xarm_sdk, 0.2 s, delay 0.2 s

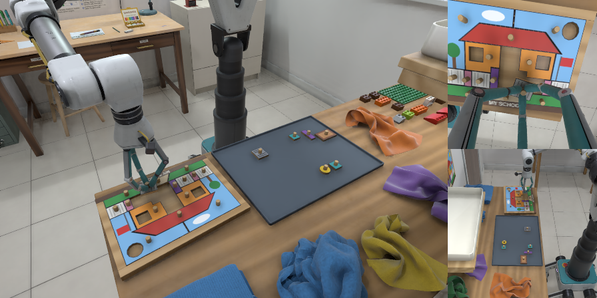R 408 -513 787, 0 0 -100, -36 -93 0, 6, tips 0 -8 198, 9 5 199, -9 5 199. Base. Camera 912 -582 1288, -66 39 -64, 52 86 -1
arm.set_servo_cartesian([407.8, -512.6, 787.1, -180.0, 0.0, -21.3])
arm.set_gripper_position(31)
arm.move_thumb(0.0, -7.7, 198.3)
arm.move_index(9.4, 5.4, 199.0)
arm.move_middle(-8.6, 5.1, 199.0)
base.move(0.0, 0.0, 0.0)

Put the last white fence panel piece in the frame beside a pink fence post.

arm.set_servo_cartesian([407.3, -540.3, 765.7, -179.9, -0.4, -9.1])
arm.set_gripper_position(23)
arm.move_thumb(0.0, 3.8, 194.0)
arm.move_index(-9.5, -4.7, 191.0)
arm.move_middle(9.7, -4.8, 191.0)
base.move(0.0, 0.1, 0.0)
